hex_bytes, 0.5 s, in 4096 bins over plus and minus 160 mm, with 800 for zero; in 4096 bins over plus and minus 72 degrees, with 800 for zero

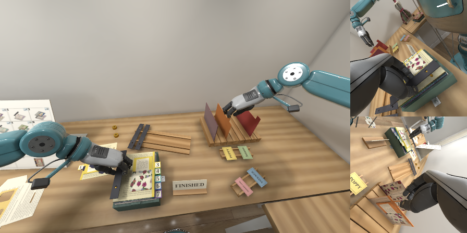R 243 358 388, -2 94 34, -99 3 -13, 12, tips 15 33 125, 21 60 126, 4 61 126. L -191 430 177, 3 100 1, -99 3 -13, 20, tips 15 -27 124, 21 -62 126, 4 -63 126. Base. Head -7 44. Camera 550, 0 69 72, 100 0 0

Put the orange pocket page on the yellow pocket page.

800800800800800800DE780080080080080080080080080080E80C818800800800F20815803809800800800800800800800800800800800
